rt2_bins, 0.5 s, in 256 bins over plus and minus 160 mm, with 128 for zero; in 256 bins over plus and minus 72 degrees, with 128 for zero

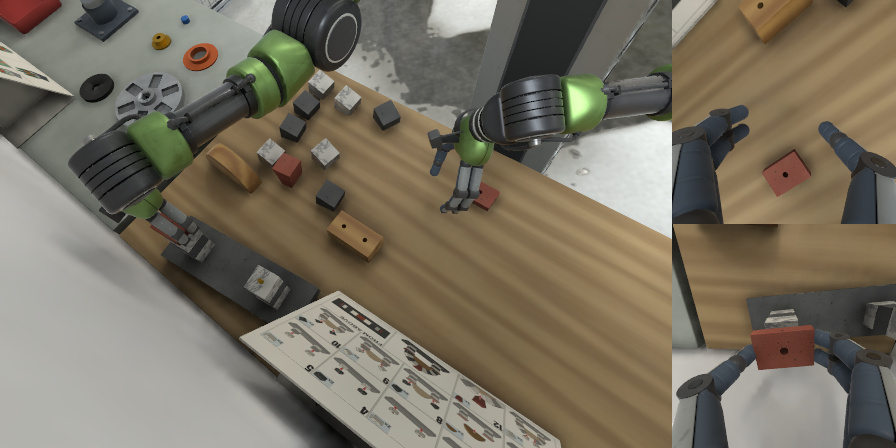R 679 -283 149, 0 0 -100, -19 98 0, 58, tips 0 -38 145, 12 38 147, -12 38 146. L 298 20 68, 42 -8 -90, -60 -77 -21, 77, tips 0 48 145, 12 -46 146, -12 -46 147. Base. Camera 649 176 739, -23 -36 -91, -66 74 -13

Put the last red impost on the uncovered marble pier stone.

0 128 128 128 128 128 128 167 128 128 128 128 128 128 128 128 128 95 154 124 135 166 181 99 128 128 128 128 128 128 128 128 128 128 128 128
